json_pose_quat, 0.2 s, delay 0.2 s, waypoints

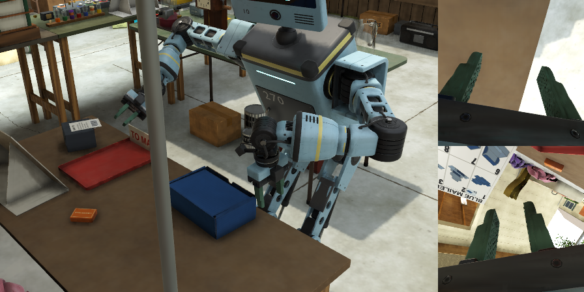R 512 -436 139, 94 29 -20, -35 72 -60, 30. L 485 276 133, -13 2 -99, -99 5 13, 65. Base. Camera 1394 1074 956, -59 -65 -48, -74 68 -2
{"right": {"position": [0.512, -0.436, 0.139], "rotation": [0.622, -0.359, 0.687, -0.113], "gripper": 0.030}, "left": {"position": [0.485, 0.276, 0.133], "rotation": [0.040, 0.689, -0.722, -0.050], "gripper": 0.065}, "base": [0.000, 0.000, 0.000]}

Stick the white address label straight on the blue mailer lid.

{"right": {"position": [0.496, -0.502, 0.125], "rotation": [0.501, -0.419, 0.691, -0.311]}, "left": {"position": [0.485, 0.275, 0.133], "rotation": [0.044, 0.689, -0.721, -0.054]}, "base": [0.001, 0.000, 0.000]}
